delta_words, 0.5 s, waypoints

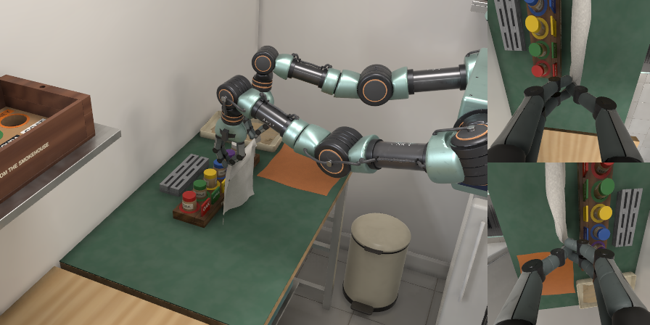R 48 879 1542, -11 99 -6, -90 -7 44, 0, tips 0 -3 145, 12 2 146, -12 5 147. L -27 879 1381, -7 99 15, 89 12 -44, 0, tips 0 5 146, 12 -3 148, -12 -2 147. Base. Camera 1106, 1 54 84, 100 -2 0

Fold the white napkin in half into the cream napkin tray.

R right 23 down 34 near 13 tipnear 2 tipright 6t500522487i500485492m500481490 L right 25 down 33 near 13 tipnear 2 tipright 4t500477487i500520490m500517490 B501500500
